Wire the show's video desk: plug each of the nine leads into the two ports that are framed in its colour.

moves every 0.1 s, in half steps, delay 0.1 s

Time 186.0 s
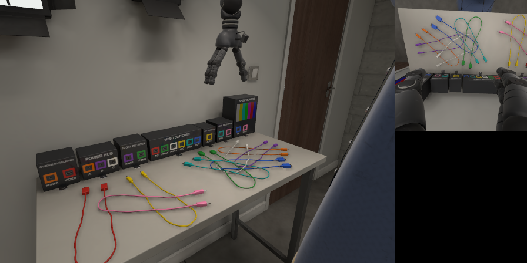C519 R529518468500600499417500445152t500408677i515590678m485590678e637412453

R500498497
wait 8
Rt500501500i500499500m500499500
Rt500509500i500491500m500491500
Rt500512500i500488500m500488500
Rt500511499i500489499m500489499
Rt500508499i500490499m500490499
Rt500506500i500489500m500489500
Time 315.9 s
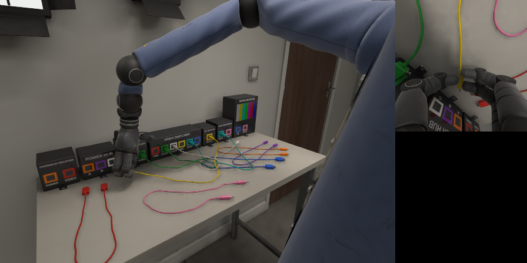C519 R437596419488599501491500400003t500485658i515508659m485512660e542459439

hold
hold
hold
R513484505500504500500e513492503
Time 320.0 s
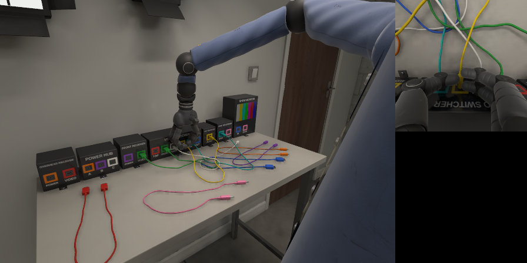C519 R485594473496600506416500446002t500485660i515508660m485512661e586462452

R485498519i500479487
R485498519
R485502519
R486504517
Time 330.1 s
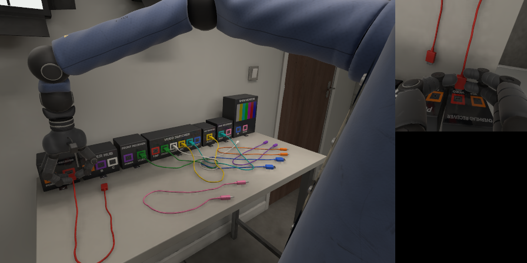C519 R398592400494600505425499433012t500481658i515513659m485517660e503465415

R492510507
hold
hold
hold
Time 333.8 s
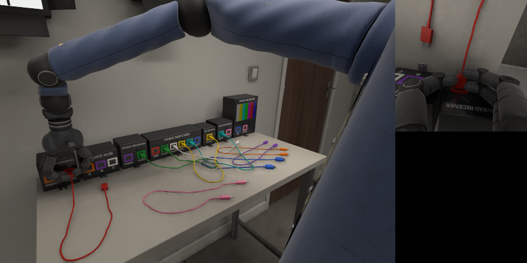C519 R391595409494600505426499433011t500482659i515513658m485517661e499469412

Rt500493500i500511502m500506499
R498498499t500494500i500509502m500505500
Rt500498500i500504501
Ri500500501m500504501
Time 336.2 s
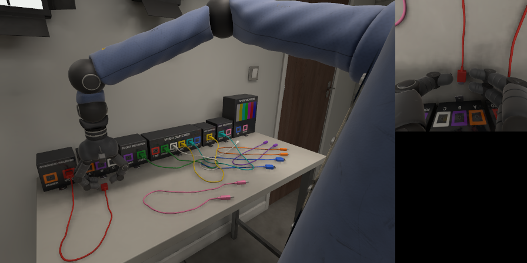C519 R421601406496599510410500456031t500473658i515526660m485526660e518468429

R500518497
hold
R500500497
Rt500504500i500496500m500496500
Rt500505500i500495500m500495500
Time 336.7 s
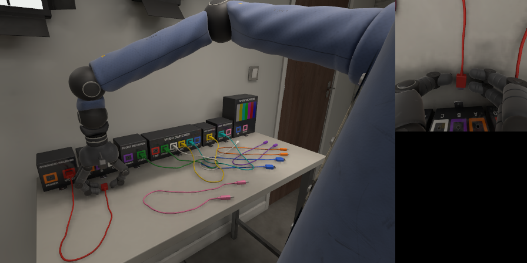C519 R420604406495599510410500456031t500473658i515525660m485526660e517471429

Ri500495500m500495500
Rt500503500i500495500m500495500
Rt500502500i500496500m500495500
Rt500503500i500496500m500495500
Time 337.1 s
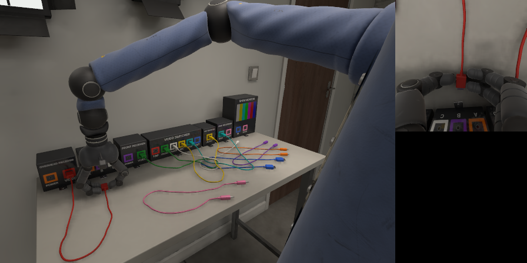C519 R420605406495599510410500456020t500477658i515520660m485521660e517472429

Rt500499500i500496500m500500501
Ri500496501m500501500
Ri500496501
Ri500495500
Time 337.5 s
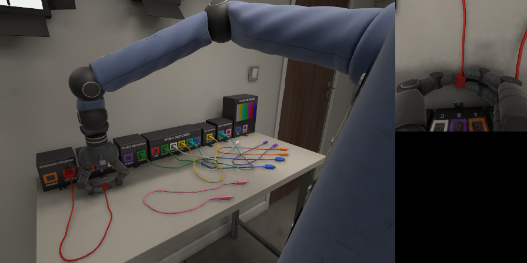C519 R420605406495599510410500456017t500478659i515515660m485519661e517472429

Ri500495500
Ri500495500
Rt500504499i500499499m500498499
Rt500510496i500496497m500493497
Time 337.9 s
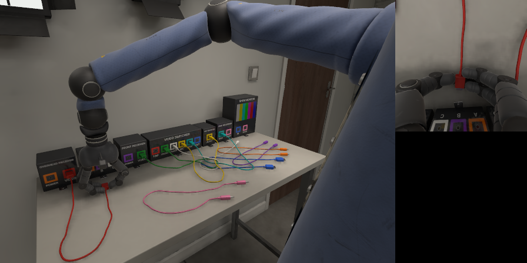C519 R420605406495599510410500456015t500477659i515510660m485519660e517472429

Rt500515493i500491494m500489495
Rt500515493i500489494m500488495
Rt500514493
hold
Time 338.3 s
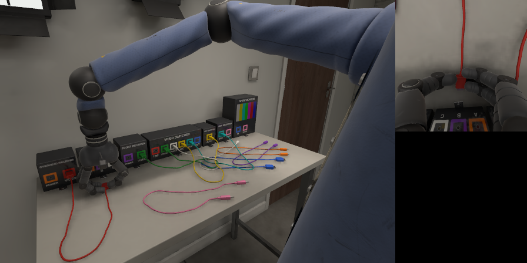C519 R420605406495599510410500456011t500481658i515510659m485518660e517472429

Rt500513494
Rt500510495i500492496m500491496
hold
R500496497t500512494i500490495m500489495
R500478497t500514493i500488494m500488494e504486498
R500458497t500513493i500489494e504476495
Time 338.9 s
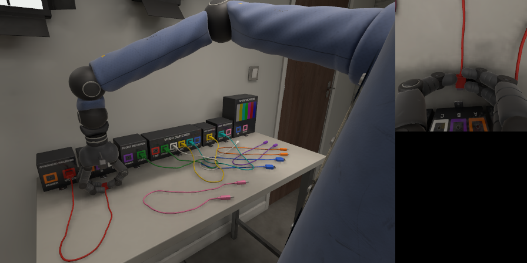C519 R420604406495599510410500456011t500481658i515510660m485518660e517471429

R500444497t500510495i500491496m500490496e508470496
R501446496e508472496
R501466498
Rt500511495
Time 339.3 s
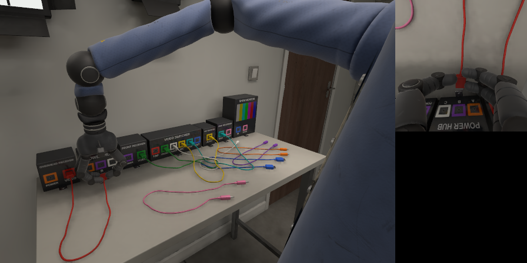C519 R421594405495599510410500456011t500481658i515510661m485518661e519465428

hold
hold
hold
R501496496
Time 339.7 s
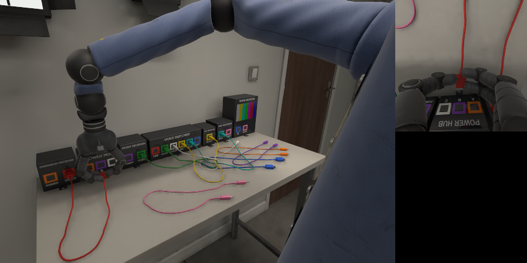C519 R420594406495599510410500456011t500481659i515510661m485518661e519464428

R499496494
R499496494
hold
hold
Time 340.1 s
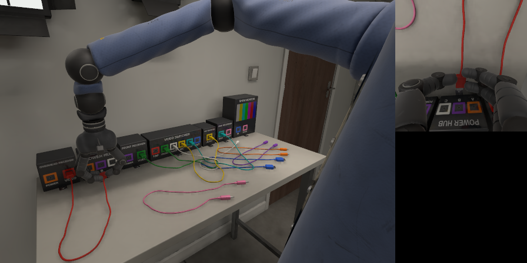C519 R421593405495599510410500456010t500481659i515510661m485517660e519464428

hold
Rt500511494i500490494m500490495
hold
R504494498500504500500
R514486501500514500500
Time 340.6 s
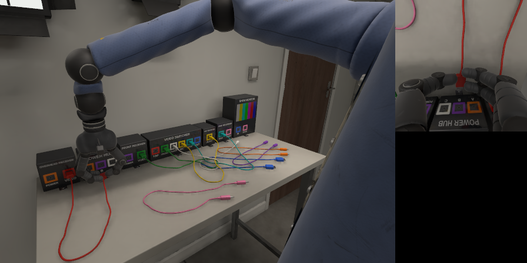C519 R421593405495599510410500456010t500481659i515510661m485517661e519464428

R529484505500530500500
R545490507500546500500
R555498510500558500500t500512493i500489494m500489495e533514526
R559500513498562499500t500513492i500488493m500488494e532494517
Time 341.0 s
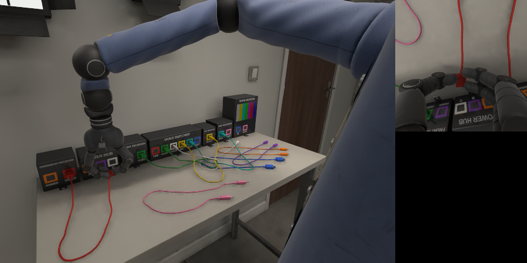C519 R428591407498599511402500480010t500481659i515510661m485517661e524464431

R557506512498560499500t500515491i500487492m500487493e527484511
R552518508500556500500i500486492e522504514
R538536507500540500500m500486493e512530517
R518552504498520499500t500516491e500540513
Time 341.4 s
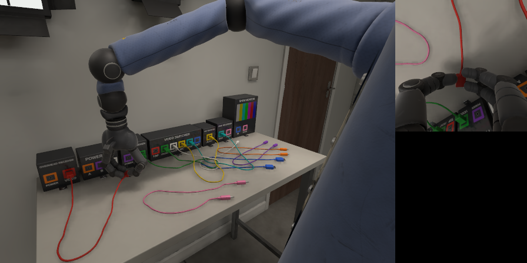C519 R440594410502599510402499522010t500481659i515510661m485517661e530463435

R503552500
R500540497
R501520496t500514492i500489493m500488494
R501508496t500505496i500500496m500497498
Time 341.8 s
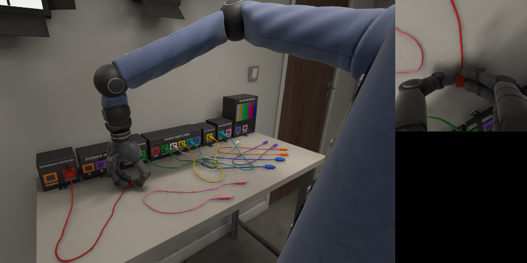C519 R441603410503600510404500527010t500481660i515509661m485517659e529470436

Rt500495500i500512498m500506500
R500506497500500500500t500491501i500516500m500509501
Rt500491501i500515501m500510501
Rt500493501m500506501
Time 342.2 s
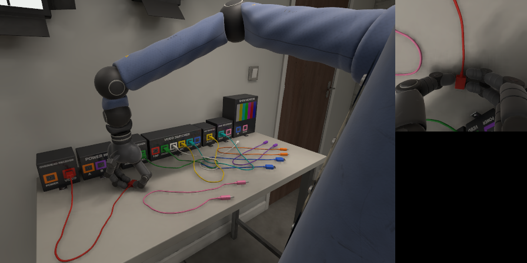C519 R441605410503599510404500527023t500476659i515521659m485523660e529471437

R500498497m500502500
Rt500497500i500504501
hold
hold
R500492497t500502500i500502502
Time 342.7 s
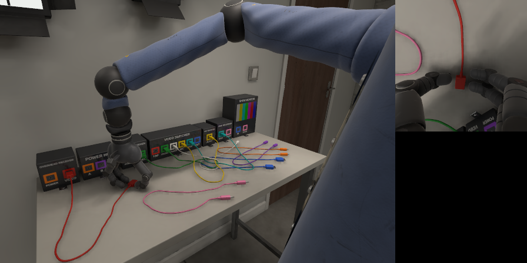C519 R441605410503600510404500527034t500470659i515527659m485526660e529471437

R500480497
R500466497i500500501
R500456497i500498499
R500460497
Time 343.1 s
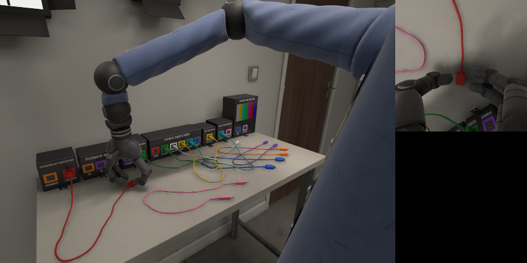C519 R441600410502600510404500527033t500472659i515528661m485526660e530469437

R500470497e501484496
R500480497i500499500e501486496
R498488499
hold
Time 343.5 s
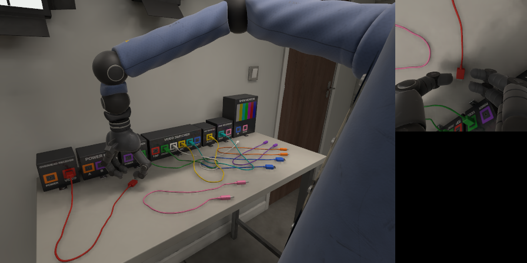C519 R441595410503600510404500527032t500472659i515526660m485526660e531464436

R500498497
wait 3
R498498499
R498500499
hold
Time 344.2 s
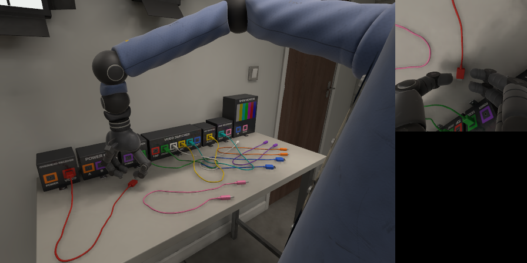C519 R441595410503600510404500527032t500472659i515526660m485526660e531464436

hold
hold
R501512498500502500500
R503526500503506500500
R504536501503506500500
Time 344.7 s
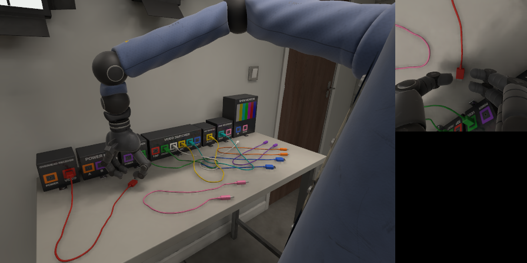C519 R441596410503600510404500528032t500472659i515526660m485526660e531465436

R503534500500504500500
R501528498
R500518497
R500508497
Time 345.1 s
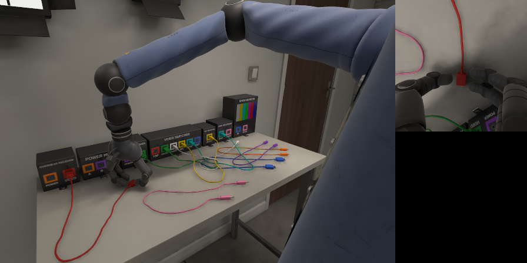C519 R441603411503599510405500531032t500472659i515526660m485526660e530470437

hold
hold
Rt500504500i500496500m500496500
Rt500505500i500495500m500495500
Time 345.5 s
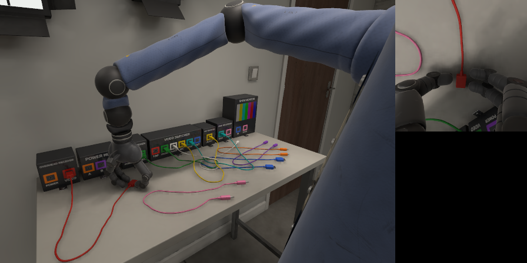C519 R441605411503599510405500531031t500472659i515526660m485526660e530471437

Rm500495500
Rt500503499i500496500m500495500
Rt500503500i500496501m500495501
Rt500503500i500496501m500495500
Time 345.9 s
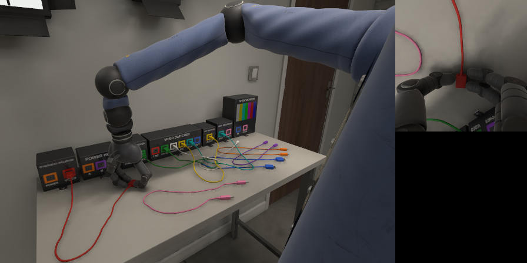C519 R441605411503599510405500531020t500478658i515520659m485520660e530471437

Rt500499500i500496501m500500499
Ri500495500m500501499
Ri500495500
Rt500499500i500495500
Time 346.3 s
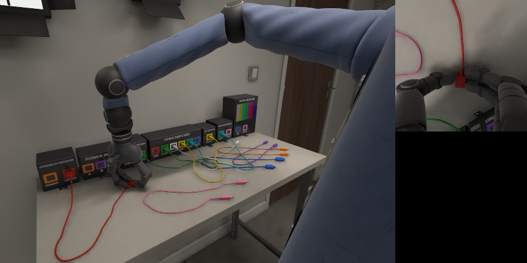C519 R441605411503599510405500531017t500477659i515515660m485519660e530471437

Ri500495500
Ri500495500
Rt500502500i500499500
Rt500507497i500498498m500496498
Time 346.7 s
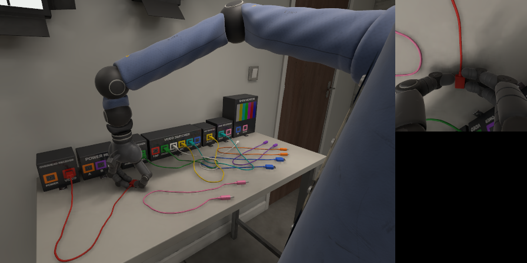C519 R441605411503599510405500531016t500476659i515510660m485519660e530471437

Rt500512494i500494496m500492496
Rt500516492i500489494m500488495
hold
hold
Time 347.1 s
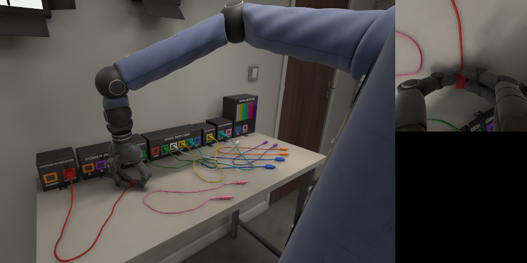C519 R441605411503599510405500531011t500480658i515510659m485518659e530471437

Rt500511495i500491496m500491497
Rt500510495i500492496
hold
R500496497i500491496
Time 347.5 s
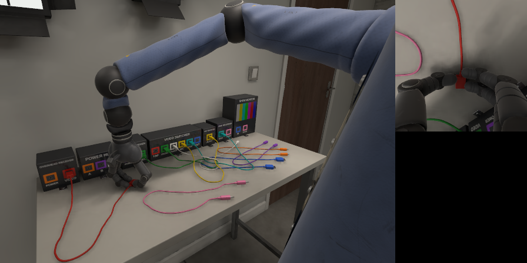C519 R441604411503599510405500531011t500480658i515510660m485518660e530471437

R500478497
R500456497e502474494
R500444497t500511495e506462492
R501446496
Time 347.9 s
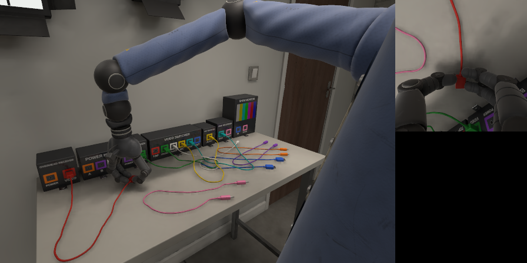C519 R441599411503599510405500531011t500480658i515510660m485518660e531468437

R501466496
R498486499
hold
hold
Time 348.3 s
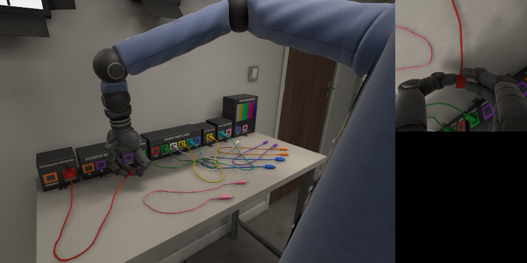C519 R442593411503599510405500531011t500481659i515510660m485518660e532463436

hold
R511482511500494500500
R526466528500484500500
R545458553500466503500t500512494i500490495m500490495
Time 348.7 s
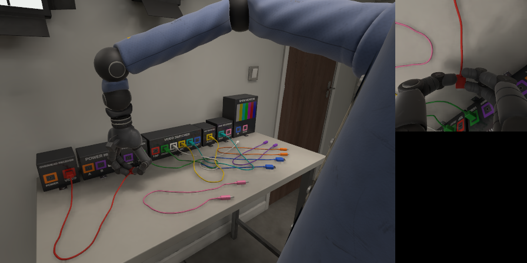C519 R443591413503599510404500528011t500481659i515510660m485518660e533463436

R557462567499448502500e592464529
R562474577498438503500t500513493i500489494m500488495e595474528
R559486574496434502500t500514492i500488493m500487494e596486530
R554498570496434502500t500515492i500487493e589496526
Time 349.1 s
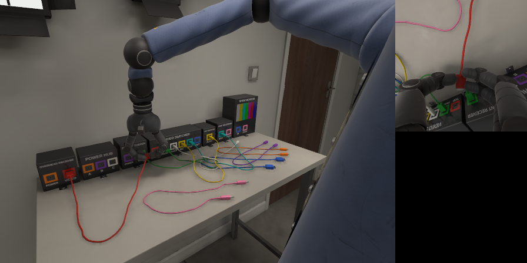C519 R454585427497600508401498490010t500481659i515510660m485518660e551455442

R548502571496436502500e580500522
R531516570496446502500e552512518
R514530567497460500500
R497534549500476500500
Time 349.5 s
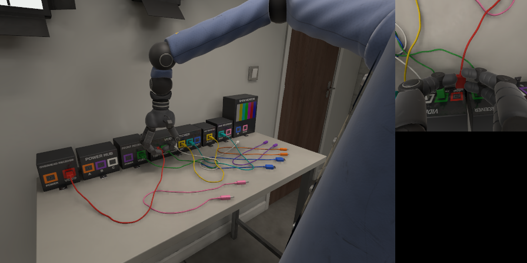C519 R463588443493600502414495450010t500481659i515509660m485518660e567455447

R491530531
R490512513502498501500
R497500500t500512493i500490494m500489495
Rt500511494i500490495m500490496
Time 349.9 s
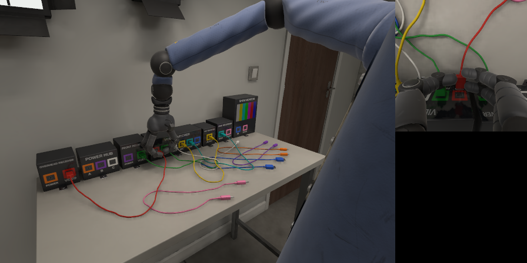C519 R461593449493600502418495444010t500481659i515509660m485518660e566459448

hold
hold
R493500505
R489502511
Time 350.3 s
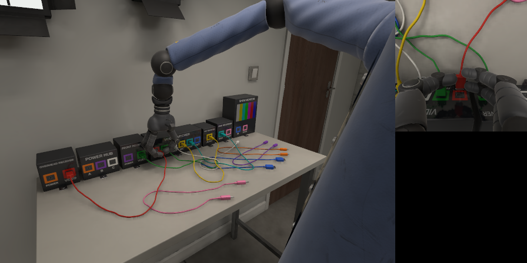C519 R462593449493600502418495444011t500481659i515509661m485518661e567459448

R489504514499500502500
R490502513
R491502511
R489504511t500512494m500489495
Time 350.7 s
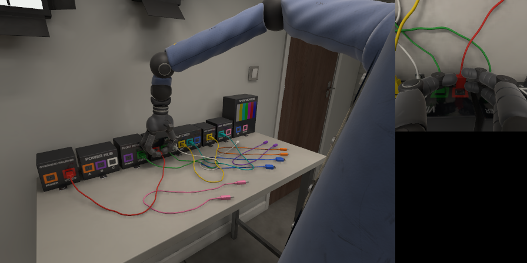C519 R460594452492600501418494444010t500481659i515509661m485518661e566461448

R489506511502500501500t500514493i500488494m500488494
R494506508t500515492i500487493m500487494
Rt500515492i500486492m500487493
R495506506m500486493
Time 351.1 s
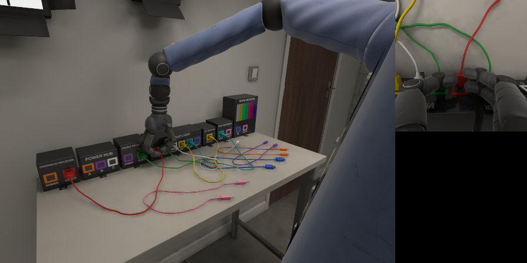C519 R458594453492600502417495444010t500482658i515511662m485518661e564461448

Rt500515492
R498498503
Rt500515492i500482490e498500499
hold
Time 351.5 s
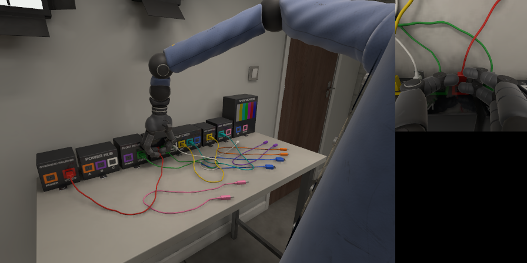C519 R458595454492600502417494444002t500484658i515513663m485505655e564462448

hold
Rt500515491i500480489m500498500
hold
hold
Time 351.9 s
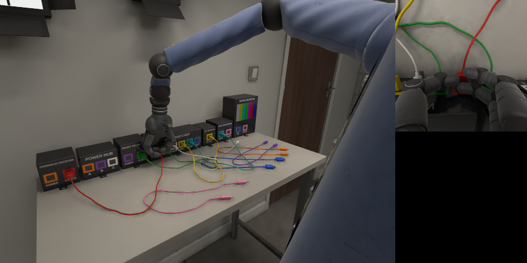C519 R458595454492600502417494444001t500485658i515513664m485503654e564461448

hold
R497498498
R507498485
R516496470500502500500
R518484458500510500500t500514492i500478487m500499500
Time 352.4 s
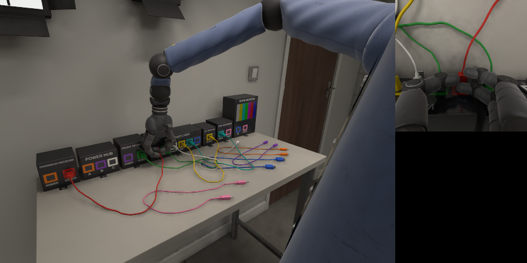C519 R459595453492600502417494444000t500487658i515514665m485502654e565461448

R509472456502520501500t500508496i500489494m500497500
R494478449503540500500i500490495m500496500e484496495
R485492450502546497500t500508496e467502494
Rt500509495i500494494m500496499
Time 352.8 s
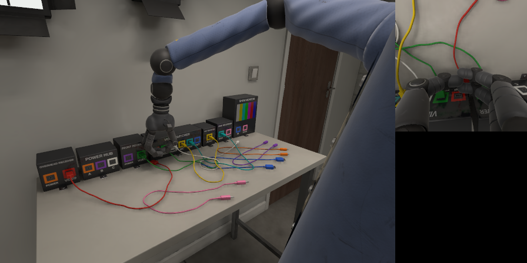C519 R461591444492600504410494458000t500493655i515501659m485503655e566459448

R495498491i500494494m500496499
Rt500508495i500495494
Rt500507497i500495496m500497500
Rt500503498i500497497m500499501
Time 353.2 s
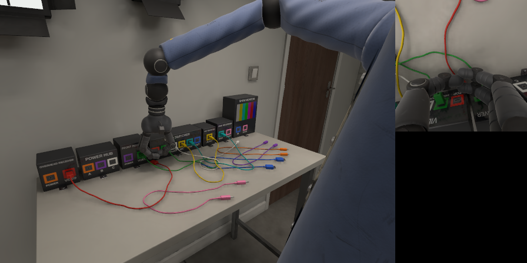C519 R459591441494600506405496468000t500494655i515502659m485503656e563459447

R499482494503500500500t500499499i500501498m500503501
R499462494505500497500t500489501i500512500m500513503
R499452494507500495500t500481504i500519501m500520504
R499456494507502495500t500481503i500521502m500520503
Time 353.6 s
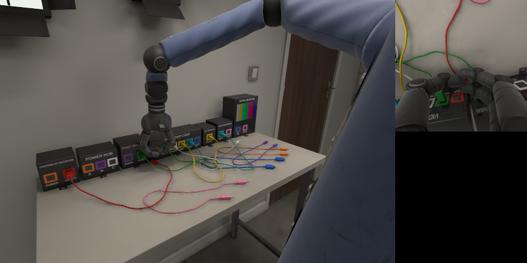C519 R459588441494600507405497468000t500491655i515506658m485507657e563457446

R501470496t500488502m500512501
Rt500495500
Ri500502500
Rt500501500
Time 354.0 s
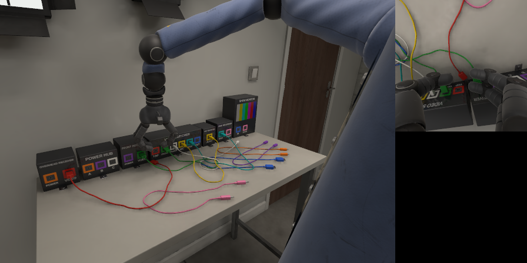C519 R460582440497599510405500469032t500472659i515526660m485526660e562453444

Rt500501500i500499500
R502502497500490500500m500499500
R509512502500480500500e508504503
R517526508500464500500e515506507
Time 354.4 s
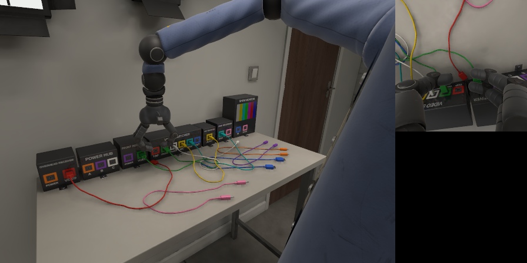C519 R460582441496599510406500467031t500473658i515526660m485527660e562453444

R523534510500452500500
R524536509500448500500
R523534510500452500500
R515526507502462501500
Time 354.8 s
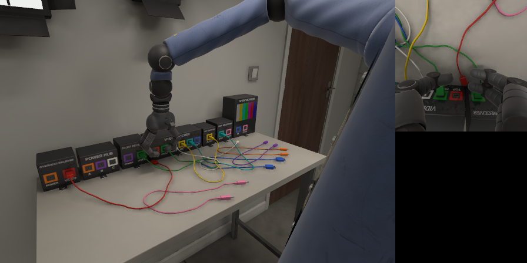C519 R464589443494599508421500439031t500473658i515526660m485526660e566454446

R512518504502472501500
R507508501500484500500
Re498500499
hold
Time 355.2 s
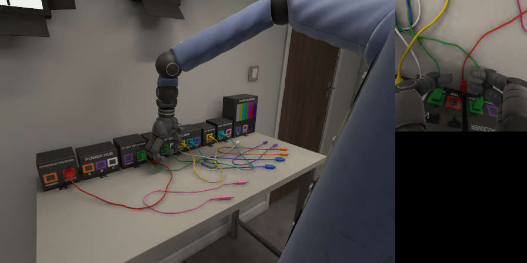C519 R467594444492599507436500423031t500473658i515526660m485526660e569456448

hold
hold
R501498498
hold
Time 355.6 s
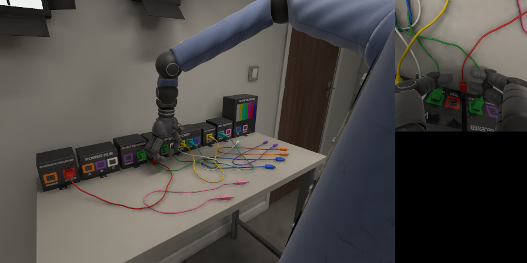C519 R466594444492599506436500423031t500473658i515526660m485526660e569455447

R501498498
hold
hold
R501500496498510503500t500501500i500498500m500499500
R502504494494520508500t500504500i500495500m500495500
